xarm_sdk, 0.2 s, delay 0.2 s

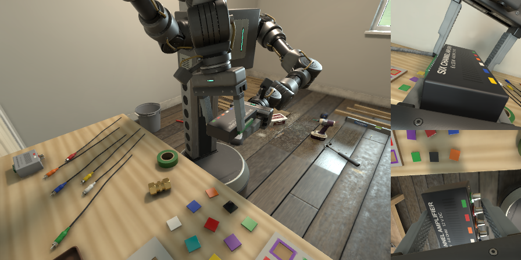R 562 -362 157, 22 7 -97, -92 -33 -23, 74. L 555 -326 127, 34 -94 0, -94 -34 1, 60. Camera 867 -621 389, -73 43 -53, 52 85 -3
right.set_servo_cartesian([561.5, -362.4, 156.9, -166.8, -0.2, -70.2])
right.set_gripper_position(573)
left.set_servo_cartesian([554.9, -325.7, 127.4, 81.1, -89.4, 28.8])
left.set_gripper_position(462)

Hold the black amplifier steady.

right.set_servo_cartesian([559.9, -362.1, 160.5, -166.8, -0.2, -70.2])
right.set_gripper_position(663)
left.set_servo_cartesian([554.9, -325.7, 127.3, 89.4, -89.5, 20.8])
left.set_gripper_position(385)
